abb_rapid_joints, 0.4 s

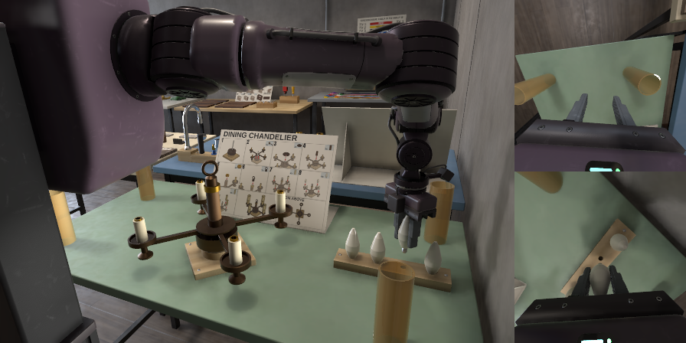R joints 70 79 -94 79 -66 0 -40, 412 -539 882, 1 -1 -100, -77 -64 0, 33. L joints 112 58 -123 85 -77 13 9, 511 403 1019, 0 0 -100, 96 -26 0, 46. Torso joints 807. Base. Camera -360 -500 1308, 87 36 -33, 37 -93 -5
T_ROB_R: MoveAbsJ [70.3,78.7,-93.7,78.7,-66.0,0.2,-39.7], vmax, fine, tool0;
T_ROB_R: g_MoveTo 33.1;
T_ROB_L: MoveAbsJ [112.1,58.4,-123.5,84.5,-76.8,12.5,9.0], vmax, fine, tool0;
T_ROB_L: g_MoveTo 46.3;
Set_torso [807.2];
Set_base [0.0,0.0,0.0];

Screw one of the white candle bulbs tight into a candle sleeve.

T_ROB_R: MoveAbsJ [77.6,81.1,-88.2,90.5,-79.4,-2.1,-50.7], vmax, fine, tool0;
T_ROB_R: g_MoveTo 25.2;
T_ROB_L: MoveAbsJ [112.0,58.3,-123.5,84.4,-76.7,12.6,8.9], vmax, fine, tool0;
Set_base [0.0,0.1,0.0];
